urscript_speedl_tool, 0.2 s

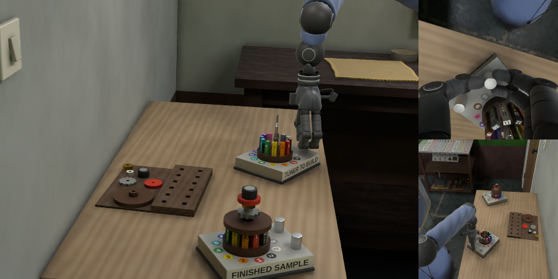R 293 665 1842, 2 100 -8, 12 -8 -99, 10, tips 0 -17 158, 15 16 160, -15 16 160. Base. Camera 718, 1 33 94, 100 -4 0

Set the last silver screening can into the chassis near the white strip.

speedl(in_tool([0.000, -0.001, 0.028, 0.00, 0.00, 0.00]), a=5)
rq_move(255)
set_thumb([0.000, 0.000, 0.000])
set_index([0.000, 0.000, 0.000])
set_middle([0.000, 0.000, 0.000])
set_base([0.000, 0.000, 0.00])
